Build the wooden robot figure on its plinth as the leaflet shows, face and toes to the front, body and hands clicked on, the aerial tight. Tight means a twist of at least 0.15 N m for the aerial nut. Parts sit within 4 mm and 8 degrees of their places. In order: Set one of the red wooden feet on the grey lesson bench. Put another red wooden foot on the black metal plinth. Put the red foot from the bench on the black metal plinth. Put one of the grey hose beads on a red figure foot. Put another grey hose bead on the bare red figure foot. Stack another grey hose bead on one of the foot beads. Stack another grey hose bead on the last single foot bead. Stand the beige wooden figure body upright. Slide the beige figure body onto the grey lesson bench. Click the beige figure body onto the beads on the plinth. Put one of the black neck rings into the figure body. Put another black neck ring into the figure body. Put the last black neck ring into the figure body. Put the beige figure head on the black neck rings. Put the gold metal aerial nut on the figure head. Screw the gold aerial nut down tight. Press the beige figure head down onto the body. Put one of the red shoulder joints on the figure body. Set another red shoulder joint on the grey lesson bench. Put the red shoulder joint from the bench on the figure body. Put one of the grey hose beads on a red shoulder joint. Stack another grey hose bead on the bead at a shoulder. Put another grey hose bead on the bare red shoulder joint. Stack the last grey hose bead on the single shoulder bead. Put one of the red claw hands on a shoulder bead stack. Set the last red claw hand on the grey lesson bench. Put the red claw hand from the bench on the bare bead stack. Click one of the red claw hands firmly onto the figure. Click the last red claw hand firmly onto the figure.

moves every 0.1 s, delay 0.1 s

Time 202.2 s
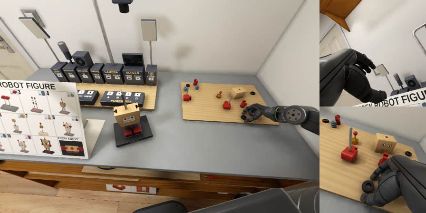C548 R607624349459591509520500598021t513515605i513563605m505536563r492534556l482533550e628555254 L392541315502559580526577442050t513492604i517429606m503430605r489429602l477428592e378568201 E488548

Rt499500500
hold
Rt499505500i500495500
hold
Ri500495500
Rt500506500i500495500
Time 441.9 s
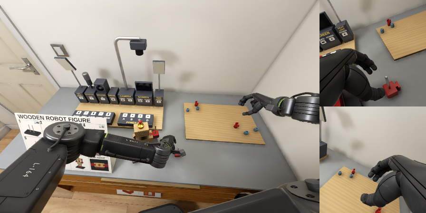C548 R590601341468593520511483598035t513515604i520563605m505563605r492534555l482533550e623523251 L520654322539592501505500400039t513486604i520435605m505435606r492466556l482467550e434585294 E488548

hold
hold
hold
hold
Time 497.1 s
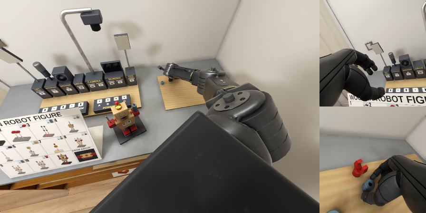C557 R525667420484598514567500575018t513518604i513561605m506537562r491533556l482534549e551590338 L375578299500586551562540433035t513485604i520437605m505437606r492467555l482467550e385541185 E457557

hold
Rt500505500i500496500l501499501
hold
Rt500505500i500496500
Rt500504500i500496500
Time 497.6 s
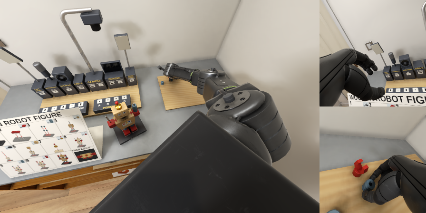C557 R525667420484598514567500575013t513522604i513558605m506537562r491533556l482533550e551590338 L375578299500586551562540433035t513485604i520437605m505437606r492467555l482467550e385541185 E457557

Rt500504500i500496500
Rt500504500i500496500
Rt500502499i500497499
Rt500504498i500495498m500500498r500500498l500500498
R500494498m500500497
R500486498t500507499i500495499r500500497l500500498
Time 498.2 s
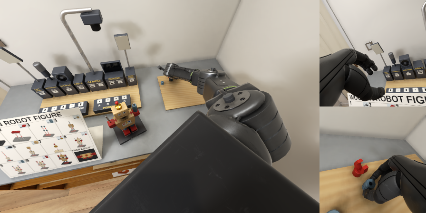C557 R525667420485598514567500575009t513524604i513555605m506537561r491533555l482533549e551590338 L375578299500586551562540433035t513485604i520437605m505437606r492467555l482467550e385541185 E457557

R497477497500497500500m500500497l500500498e516487504
R493471494500492500500r500500498e521483504
R486471490500485500500e524482503
R481475486500480500500
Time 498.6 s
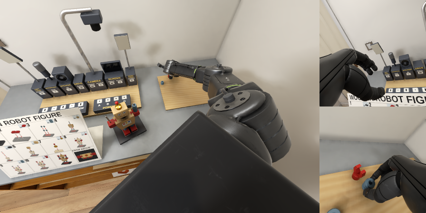C557 R523660419484598513563500578008t513526605i512555605m506537558r492533552l482533547e556587338 L375578299500586551562540433035t513485604i520437605m505437606r492467555l482467550e385541185 E457557

R476480483500477500500t500504499i501494499m500500499r500501499l500501499
R474483482500476500500
R473484481499475501500
R474485482499475501500
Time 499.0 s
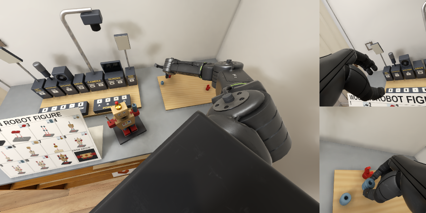C557 R515654414482598509542499591008t513525605i513555605m506537557r492534551l482534546e563582339 L375578299500586551562540433035t513485604i520437605m505437606r492467555l482467550e385541185 E457557

R474485482500475501500
R473485482500475500500
R473484481500475500500
R473484481500475500500
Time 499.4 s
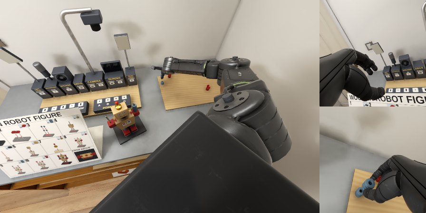C557 R506649408480598503515500599008t512525605i513555605m506537557r492534551l482534546e567579339 L375578299500586551562540433035t513485604i520437605m505437606r492467555l482467550e385541185 E457557

R474484481500476501500
R474485481500476501500
R474485481500476501500
R474484480500475500500
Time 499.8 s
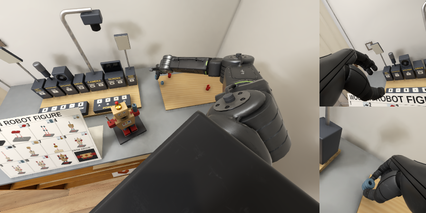C557 R497644402479598498487499599008t512525605i513555605m506537557r492534551l482534546e569576339 L375578299500586551562540433035t513485604i520437605m505437606r492467555l482467550e385541185 E457557

R475484480500475500500
R475484479499475500500
R476485479499476500500
R475484479500476501500e494492506
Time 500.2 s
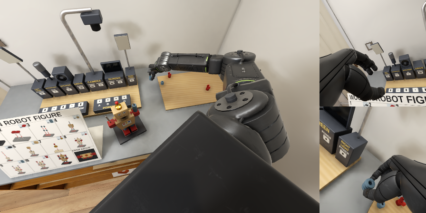C557 R489639395481598492459500591008t512525605i513555605m506537557r492534551l482534546e569574340 L375578299500586551562540433035t513485604i520437605m505437606r492467555l482467550e385541185 E457557

R476484478500476501500
R476484478500476501500
R477484477499475500500
R477484476499475500500
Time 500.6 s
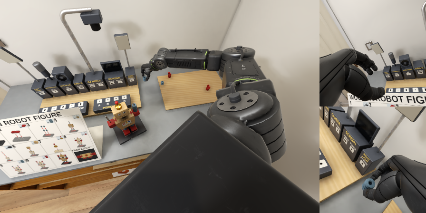C557 R481634388484598487436500577008t512525605i513555605m506537557r492534551l482534546e567571342 L375578299500586551562540433035t513485604i520437605m505437606r492467555l482467550e385541185 E457557

R478484476500475500500
R478484475500476501500
R482487479500480500500
R489491486
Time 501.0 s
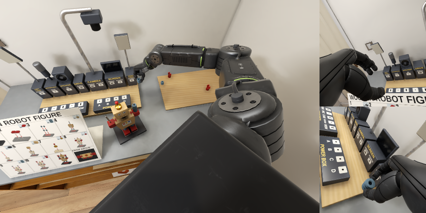C557 R473629381488598483417500556008t512525605i513555605m506537557r492534551l482534546e564571343 L375578299500586551562540433035t513485604i520437605m505437606r492467555l482467550e385541185 E457557

R496495494500494500500
hold
hold
hold
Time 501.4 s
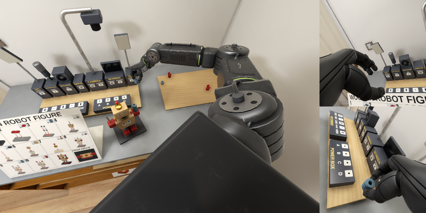C557 R471628378490598482413500549008t512525605i513555605m506537557r492534551l482534546e563571344 L375578299500586551562540433035t513485604i520437605m505437606r492467555l482467550e385541185 E457557

R494495491500493500500t501506499r500501499
R487490483500485500500
R482485476500478500500
R481484473500476500500
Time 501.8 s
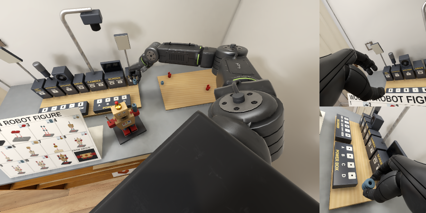C557 R469626376491598481409500541008t513525605i513555605m506537557r492535550l482534546e561571344 L375578299500586551562540433035t513485604i520437605m505437606r492467555l482467550e385541185 E457557

R481484473500475500500
R482484472499475500500
R483484472499476500500
R483484471499476500500
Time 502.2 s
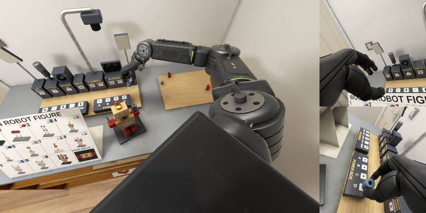C557 R463621367497598480401500514008t513525605i513555605m506537557r492535550l482534546e556572345 L375578299500586551562540433035t513485604i520437605m505437606r492467555l482467550e385541185 E457557

R484484470500476500500
R485484470500475500500e477498504
R486484469500475500500
R487485469500475500500
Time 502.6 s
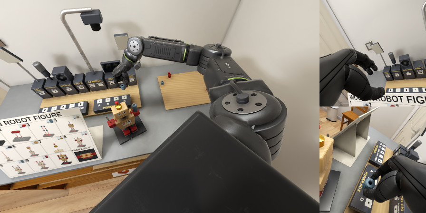C557 R457616357503598480401500486008t513525605i513555605m506537557r492535550l482534546e550572347 L375578299500586551562540433035t513485604i520437605m505437606r492467555l482467550e385541185 E457557

R488485469500476500500
R489485469499476500500
R489485468499476500500e474494503
R490485468499476500500e474489504
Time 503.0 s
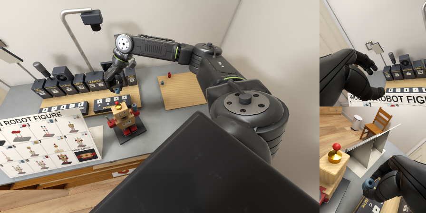C557 R453612347509598481409500459008t513525605i513555605m506537557r492535550l482534546e542572348 L375578299500586551562540433035t513485604i520437605m505437606r492467555l482467550e385541185 E457557

R490485468500476500500e473485504
R490485468500476500500e472484503
R490485468500476500500e470484502
R490485468500476500500e469483501
